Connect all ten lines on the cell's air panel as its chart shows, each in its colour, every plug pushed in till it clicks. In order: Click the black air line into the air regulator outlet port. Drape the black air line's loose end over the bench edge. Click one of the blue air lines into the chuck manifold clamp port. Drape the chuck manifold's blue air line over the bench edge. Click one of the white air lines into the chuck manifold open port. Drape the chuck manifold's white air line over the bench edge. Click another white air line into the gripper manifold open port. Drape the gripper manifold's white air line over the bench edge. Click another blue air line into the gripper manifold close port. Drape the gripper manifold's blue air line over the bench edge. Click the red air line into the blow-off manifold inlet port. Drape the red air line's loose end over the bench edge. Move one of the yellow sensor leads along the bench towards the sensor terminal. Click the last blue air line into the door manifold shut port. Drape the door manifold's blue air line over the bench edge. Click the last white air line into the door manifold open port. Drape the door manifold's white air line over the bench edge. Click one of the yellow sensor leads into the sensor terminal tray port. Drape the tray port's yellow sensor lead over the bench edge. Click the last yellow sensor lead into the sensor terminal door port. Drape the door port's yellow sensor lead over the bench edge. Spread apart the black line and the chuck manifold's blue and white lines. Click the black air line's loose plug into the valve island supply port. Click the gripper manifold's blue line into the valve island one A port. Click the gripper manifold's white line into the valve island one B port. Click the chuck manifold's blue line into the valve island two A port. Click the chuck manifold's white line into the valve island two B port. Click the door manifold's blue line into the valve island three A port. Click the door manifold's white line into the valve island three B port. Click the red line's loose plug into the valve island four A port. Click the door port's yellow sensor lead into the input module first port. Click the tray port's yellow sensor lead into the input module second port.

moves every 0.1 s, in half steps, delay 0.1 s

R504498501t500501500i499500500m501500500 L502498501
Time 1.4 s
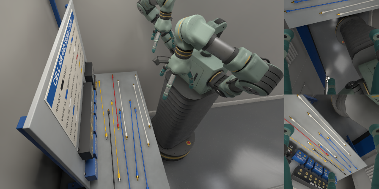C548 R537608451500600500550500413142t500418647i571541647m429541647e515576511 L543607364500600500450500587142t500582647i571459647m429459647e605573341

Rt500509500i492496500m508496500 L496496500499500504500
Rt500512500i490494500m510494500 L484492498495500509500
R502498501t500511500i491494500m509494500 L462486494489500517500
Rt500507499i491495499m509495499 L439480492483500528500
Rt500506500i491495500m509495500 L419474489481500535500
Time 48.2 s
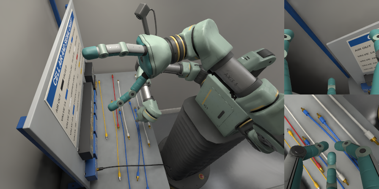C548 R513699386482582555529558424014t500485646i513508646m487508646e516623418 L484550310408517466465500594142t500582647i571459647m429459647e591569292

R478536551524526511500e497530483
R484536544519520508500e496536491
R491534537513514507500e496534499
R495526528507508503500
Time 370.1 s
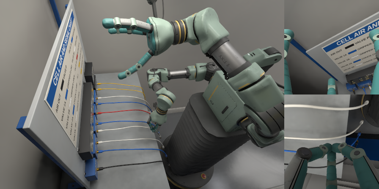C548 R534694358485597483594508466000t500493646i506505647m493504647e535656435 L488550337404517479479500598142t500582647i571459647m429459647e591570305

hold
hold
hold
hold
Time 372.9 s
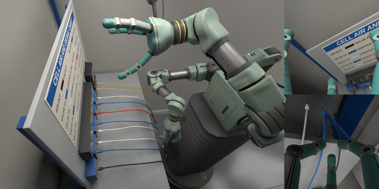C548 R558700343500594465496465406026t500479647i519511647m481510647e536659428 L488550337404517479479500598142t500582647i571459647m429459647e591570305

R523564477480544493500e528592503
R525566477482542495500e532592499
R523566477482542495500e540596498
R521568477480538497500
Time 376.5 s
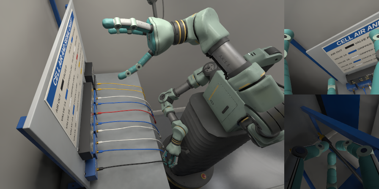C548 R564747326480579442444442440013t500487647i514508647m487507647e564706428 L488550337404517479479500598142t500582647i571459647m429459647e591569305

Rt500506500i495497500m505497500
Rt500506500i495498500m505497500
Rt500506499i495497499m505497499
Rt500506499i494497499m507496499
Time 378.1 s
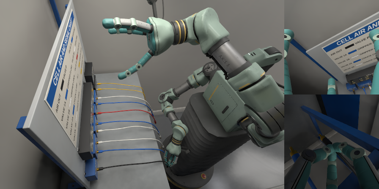C548 R565745326480579443445442439000t500498647i508505647m494504648e563705427 L488550337404517479479500598142t500582647i571459647m429459647e591570305

R502422500512484510500e453450472
R502416500513480513500e447438468
R496416500515474517500
R492420500517470519500
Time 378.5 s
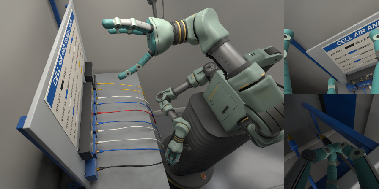C548 R565732326480582446455444431000t500498647i507505647m494504648e555695422 L488550337404517479479500598142t500582647i571459647m429459647e591569305

R486426499519466521500
R486428499519466521500
R484430499521464523500
R484430499521464523500
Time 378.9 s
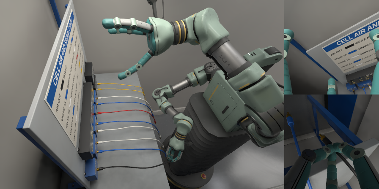C548 R562720326480585451477448418000t500498647i507505647m494504648e546681416 L488550337404517479479500598142t500582647i571459647m429459647e591569305

R484430499521464523500
R482432499519464523500
R482432499519464523500
R482432499519464523500
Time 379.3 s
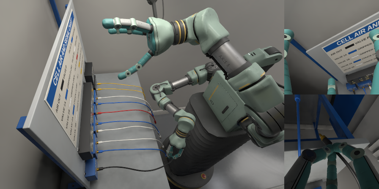C548 R559709326478588457503457410000t500498647i507505647m494504648e540666412 L488550337404517479479500598142t500582647i571459647m429459647e591569305

R480430499521464523500
R474430499523466523500e489424478
R466430497523468525500
R460430496525470527500
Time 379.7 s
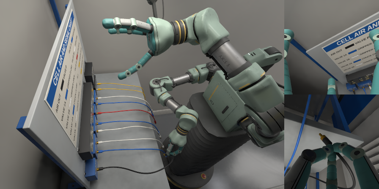C548 R555697325474589464527471408000t500498647i507505647m494504648e538651408 L488550337404517479479500598142t500582647i571459647m429459647e591569305

R454430496525472527500
R452430496527472529500i458474450
R450430496527472529500
R450430496527472529500
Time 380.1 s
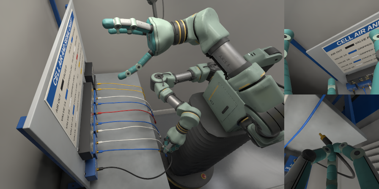C548 R546685325465589472546491412000t500498647i507506647m494504648e538637404 L488550337404517479479500598142t500582647i571459647m429459647e591569305

R450430496525474529500e507450486
R452430496525474529500e509458484
R450430498525474529500
R450430498527472529500
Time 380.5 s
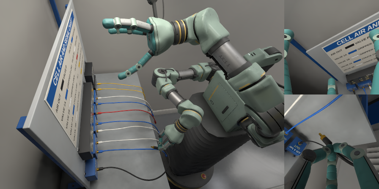C548 R537674324454586479560513421000t500498647i507506647m494504648e540628401 L488550337404517479479500598142t500582647i571459647m429459647e591570305

R450430498527472529500
R450432496527472529500
R448438496527472529500
R444448498527472529500
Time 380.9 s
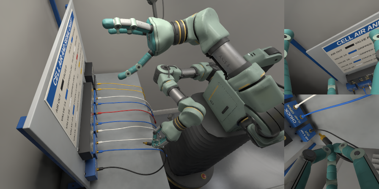C548 R527662323442580484568536436000t500498647i507506647m494504648e541622399 L488550337404517479479500598142t500582647i571459647m429459647e591570305

R438462497527472527500e498520496
R432474499527472525500e496534494
R426488499529472523500
R424498499529472523500
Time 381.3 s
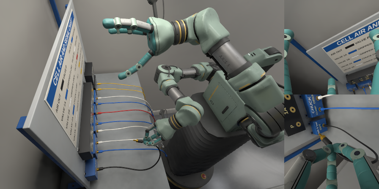C548 R516656323433573486570556456000t500498647i506506647m494504648e541625398 L488550337404517479479500598142t500582647i571459647m429459647e591570305

R422502499529470523500
R422504499529470523500
R422504499531470523500
R422506499529472523500
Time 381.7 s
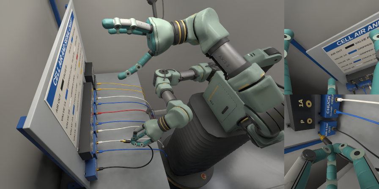C548 R501656322426566487567571479000t500498647i506506647m494504648e540632398 L488550337404517479479500598142t500582647i571459647m429459647e591570305

R426510499527474521500
R432516499523476519500
R440526497519480515500
R448534496513484513500
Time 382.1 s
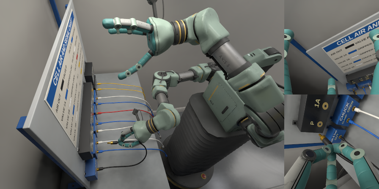C548 R488659321421559485560580501000t500498647i506506647m494504648e540635399 L488550337404517479479500598142t500582647i571459647m429459647e591570305

R458534494510488508500
R468532497506492506500
R478524497504494504500
R486516499
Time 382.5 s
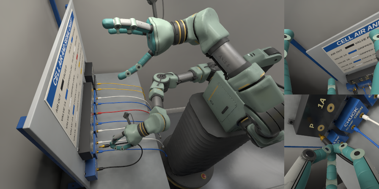C548 R480665320419556483555583510000t500498646i506506647m494504648e540639399 L488550337404518479479500598142t500582647i571459647m429459647e591570305

hold
hold
R504498502500500500500
hold
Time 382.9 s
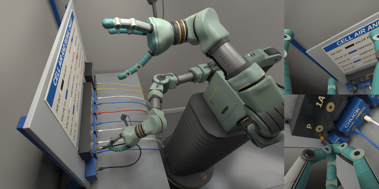C548 R479666320419556483554583512000t500498646i506507647m493504648e540639399 L488550337404517479479500598142t500582647i571459647m429459647e591570305

hold
hold
R498496502500502496500
R492494500502504490500
R484492497503508484500
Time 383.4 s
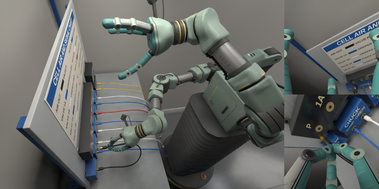C548 R478667320419557483556582511000t500498646i506507647m493504648e540639398 L488550337404517479479500598142t500582647i571459647m429459647e591570305

R482490495505512478500
R484490497505512480500
R488492497503510484500
hold
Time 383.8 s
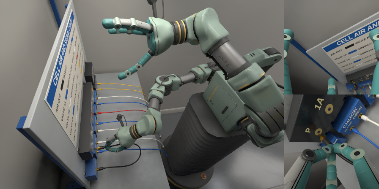C548 R475666319426566490566575510000t500498646i506507647m493504648e544635390 L488550337404518479479500598142t500582647i571459647m429459647e591570305

R500496502500502496500
hold
hold
hold
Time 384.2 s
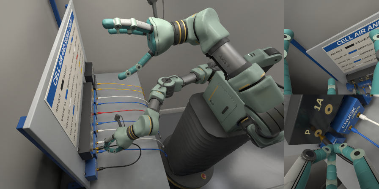C548 R474666319428568491568573509000t500498646i506507647m493504648e545635388 L488550337404517479479500598142t500582647i571459647m429459647e591570305

hold
hold
hold
R504496506
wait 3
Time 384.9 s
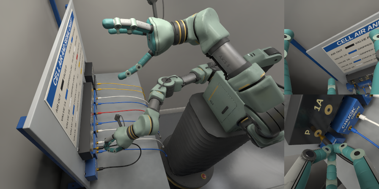C548 R475666319428568491568573509000t500498646i506507647m493504648e545635389 L488550337404517479479500598142t500582647i571459647m429459647e591570305

hold
R502498502
R500498502
R496498500
R492496502
R490496500
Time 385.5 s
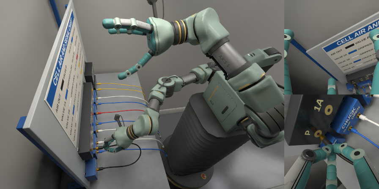C548 R474666319428568491568573509000t500498646i506507647m493504648e545635388 L488550337404517479479500598142t500582647i571459647m429459647e591570305

R492496502
R494496502
R492496504t500534471i460474454m542475452
R490496504t500534470i460473453m543475450
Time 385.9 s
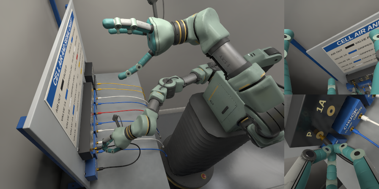C548 R472666318428569491568573509000t500499646i506507647m493504648e546634386 L489550337404517479479500598142t500582647i571459647m429459647e591570305

R488496503t500535468i459473450m544474447
R488496505t500535469
R490498504
hold
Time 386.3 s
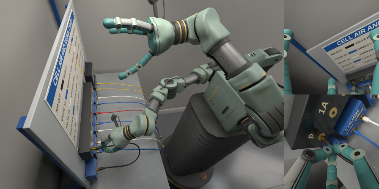C548 R471666318428569491568573509000t500500646i505508647m494505648e547634384 L489550337404517479479500598142t500582647i571459647m429459647e591570305

hold
hold
hold
R498498508t500534470i460473451m543474448
R500498506t500524480i468477466m535478464
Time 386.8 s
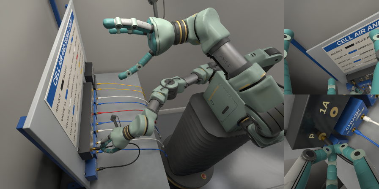C548 R471666318428569491568573509000t500500646i505508647m494505648e548634384 L489550337404517479479500598142t500582647i571459647m429459647e591570305

R502498506t500502495i489489489m513491488
R504500506t500486501i507500499m494502498
R504500506500500508500t500484501i509502499m492504499
R504502506497498516500t500488502i510503501m492505500
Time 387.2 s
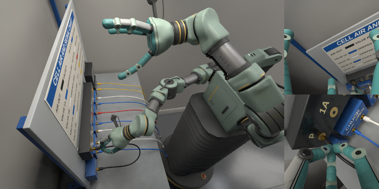C548 R470666318428568491568573509003t500492645i508506645m491505646e547634385 L488550337404518479479500598142t500582647i571459647m429459647e591570305

R506504504495496526500i506502501
R504506506493496534500i502501501m498501501
R504506504492496540500i499500500
R502508504492496542500m501500500
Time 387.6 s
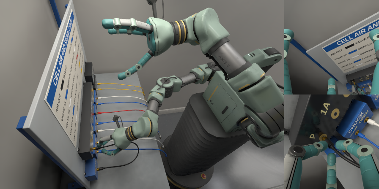C548 R470666318418556488555583508020t500483647i516509647m484509647e543639392 L488550337404517479479500598142t500582647i571459647m429459647e591570305

R502508504492494542500
R502510502492494542500
R502508504492494542500
R502508502492496542500
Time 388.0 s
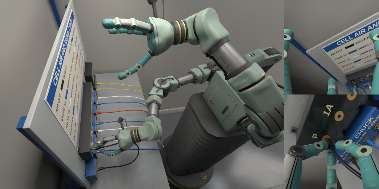C548 R470668318407533483533594506019t500483647i515508647m485509647e541646397 L488550337404517479479500598142t500582647i571459647m429459647e591570305

R502506504492496536500e500526504
R504506502495496528500
hold
hold
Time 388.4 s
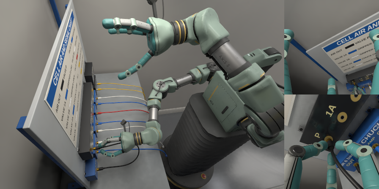C548 R470669318403513480513599502018t500483647i515508647m485509646e541650398 L488550337404518479479500598142t500582647i571459647m429459647e591570305

R502496502
Rt500504500i496498500m503498500
Rt500505500m504497500
Rt500505500i496498500m504497500
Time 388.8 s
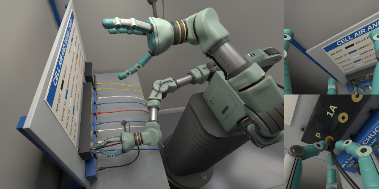C548 R470669318403512480512599502015t500485647i513508647m486508647e541650398 L488550337404517479479500598142t500582647i571459647m429459647e591570305

Rt500505500i495497500m504497500
Rt500505500m504498500
Rt500503500i495497500m505497500
Rt500507496i491495495m509495495
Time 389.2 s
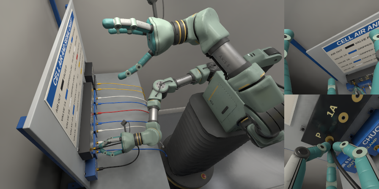C548 R470669318403512480512599502006t500490647i509505647m490506647e541650398 L488550337404517479479500598142t500582647i571459647m429459647e591570305

Rt500509496i489494494m511494494
Rt500510496i488493493m512493493
R498496502t500510496i487493493m513493493
R494494502t500510495i486492492m514492492
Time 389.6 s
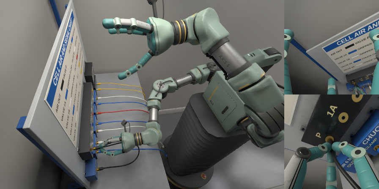C548 R470669318403512480512599502003t500492647i509505647m491505647e541650398 L488550337404517479479500598142t500582647i571459647m429459647e591570305

R490492502t500511494i485491491m515491491
R486494503t500512494i484491490m516490490
R482496503t500512493i483490489m517490489
R480498503t500513492i482490488m518489488
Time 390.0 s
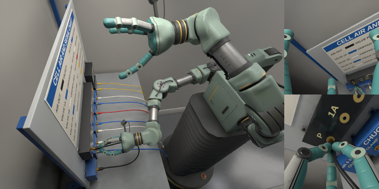C548 R469668318403512480512599502003t500492647i509505647m491506647e541649398 L489550337404517479479500598142t500582647i571459647m429459647e591570305

R478498503t500514492i481489487m519488487
R476498503
R472498505t500515491i479489486m521487486
R474496503t500515492i480489487m520488487
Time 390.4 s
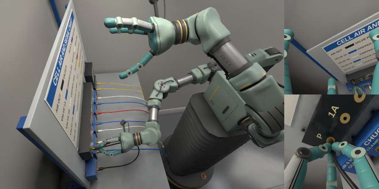C548 R468668318403512479512599502002t500493646i508504647m491506647e541649397 L489550337404517479479500598142t500582647i571459647m429459647e591570305

Ri479489486m521487486
Rt500513493i482490489m518488489
Rt500509496i487493493m513491493
Rt500505498i491496496m509494496
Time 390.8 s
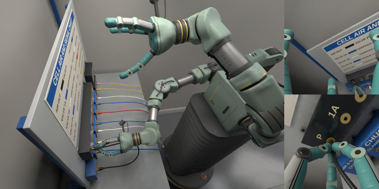C548 R468668318403513479512599502002t500493646i508504647m491506647e542649397 L489550337404517479479500598142t500582647i571459647m429459647e591570305

hold
R478498507
R486498507t500507497i489494494m511492494
R494500506
R496500506t500503498i493497496m507495496
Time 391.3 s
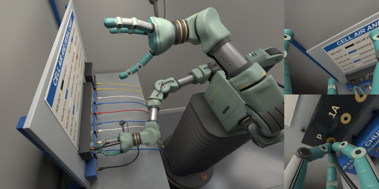C548 R468668318403512479512599502003t500493646i509504647m491506647e541649397 L489550337404517479479500598142t500582647i571459647m429459647e590570305

R498500506t500495499i501501498m499500498
R498500506t500489500i507505500m493503500
R500498506t500489501i508506500m493504500
Rt500491501i507505501m493504501
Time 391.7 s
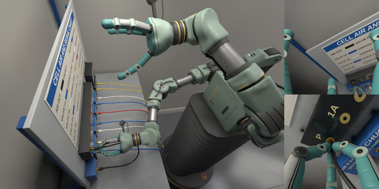C548 R467669318403512480512599502013t500485646i512507646m487507646e541649397 L488550337404518479479500598142t500582647i571459647m429459647e591570305

Rt500497500i503502500m496502500
Rt500501500m499500500
Rt500501500
hold
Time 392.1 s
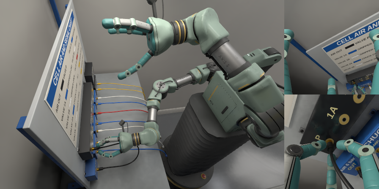C548 R468669318403512480512599502023t500481646i517510646m483510646e541649398 L489550337404517479479500598142t500582647i571459647m429459647e591570305

Rt500498500i502501500m499501500
R506492502
R510484502
R516472505
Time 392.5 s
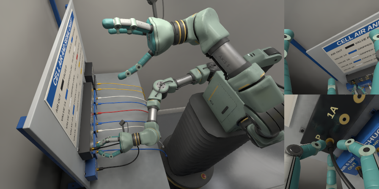C548 R468668318403512480512599502026t500479646i518511646m482510646e541649398 L488550337404518479479500598142t500582647i571459647m429459647e591570305

R522462507498500500500
R530452511494500496500
R533448513490502490500
R535450518485504481500
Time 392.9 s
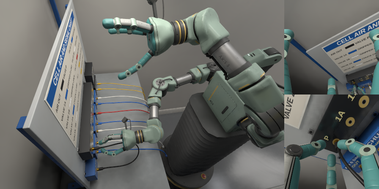C548 R472661319403514480514599500026t500479646i518511646m482510646e540646401 L488550337404517479479500598142t500582647i571459647m429459647e591570305

R535454520481504475500
R535460522475504469500
R535462524471504465500
R537464524470506463500
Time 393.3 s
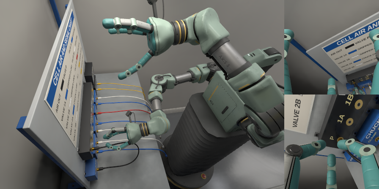C548 R478655322406527479531594486026t500479646i518511646m482511646e538644405 L488550337404517479479500598142t500582647i571459647m429459647e591570305

R537464526472506463500
R537466524471506465500
R537466526471506465500
R537470528471508465500e493484524
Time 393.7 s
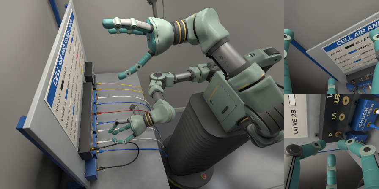C548 R484650326413543476549581469026t500479646i518511646m482511646e537643408 L488550337404517479479500598142t500582647i571459647m429459647e591570305

R539476534473510465500e493488522 Le492502502
R540486540475516467500
R544496548477520467500
R548510556481526469500
